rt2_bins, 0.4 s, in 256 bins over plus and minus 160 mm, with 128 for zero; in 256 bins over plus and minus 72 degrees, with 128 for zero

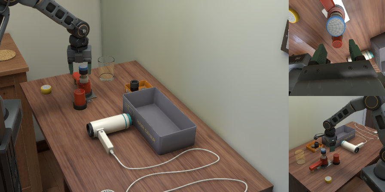R 298 -339 153, 0 0 -100, -4 -100 0, 64. Base. Camera -1198 -422 919, 85 -11 -51, -11 -99 3

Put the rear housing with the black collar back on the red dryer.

0 99 134 108 128 128 163 83 128 128 128
